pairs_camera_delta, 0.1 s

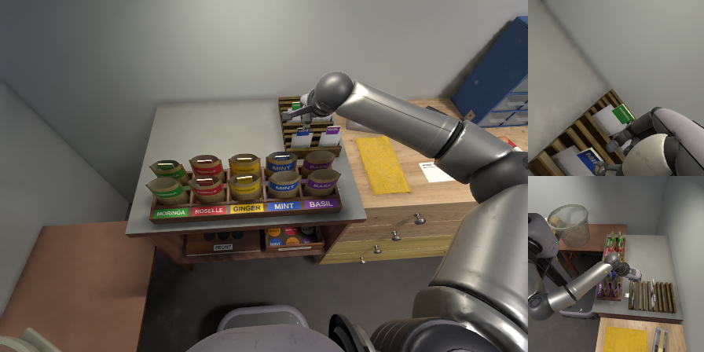R 108 -139 645, 0 54 84, -9 -84 54, 7, tips 13 26 104, 13 53 105, 6 37 63, -8 34 56. Base. Head -4 57. Camera 595, 0 -54 -84

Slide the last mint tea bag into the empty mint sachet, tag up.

position x=+0 y=+9 z=+13 rotation rx=+0.0 ry=+0.2 rz=+0.4 grip=-6 thumb thumb_x=+0 thumb_y=+4 thumb_z=+0 index index_x=+1 index_y=-5 index_z=+0 middle middle_x=+0 middle_y=+0 middle_z=+0 ring ring_x=+0 ring_y=+0 ring_z=+0 | base forward=+0 left=+0 turn_left=+0.0
